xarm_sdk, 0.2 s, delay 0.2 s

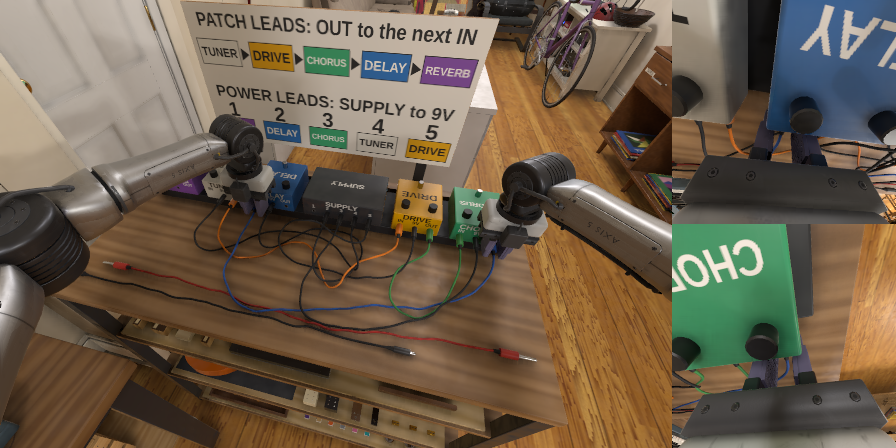R 672 -202 54, 2 0 -100, 0 -100 0, 19. L 671 311 54, 2 0 -100, 0 -100 0, 22. Base. Camera 238 19 518, 66 16 -73, 23 -97 0
right.set_servo_cartesian([672.4, -202.2, 53.7, 179.9, -1.0, 0.1])
right.set_gripper_position(175)
left.set_servo_cartesian([671.0, 310.7, 54.2, -179.9, -1.0, -0.2])
left.set_gripper_position(203)
base.move(0.0, 0.0, 0.0)

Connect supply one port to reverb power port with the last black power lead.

right.set_servo_cartesian([671.0, -202.6, 53.1, 179.8, -1.1, 0.1])
left.set_servo_cartesian([669.6, 311.1, 53.3, -180.0, -1.1, -0.2])
left.set_gripper_position(175)
base.move(-0.4, 0.0, 0.0)
